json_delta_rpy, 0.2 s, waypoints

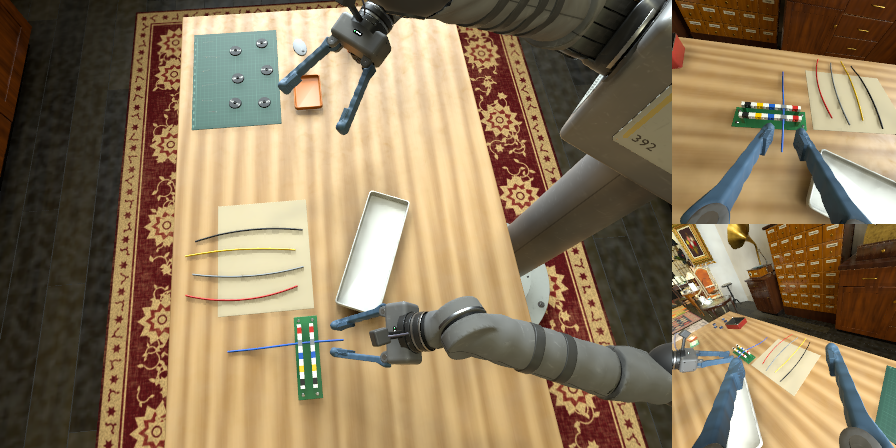R 343 -528 1068, 92 -3 -39, -6 -100 -7, 124. L 610 -254 869, 45 -59 -67, -79 -61 0, 32. Camera 691 -215 1703, -29 -21 -93, -62 79 1

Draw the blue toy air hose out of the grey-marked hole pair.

{"left": {"position": {"x": 8.6, "y": -12.4, "z": -29.8}, "rotation": {"roll": -0.1, "pitch": -0.2, "yaw": -0.3}, "grip": 0.22}}
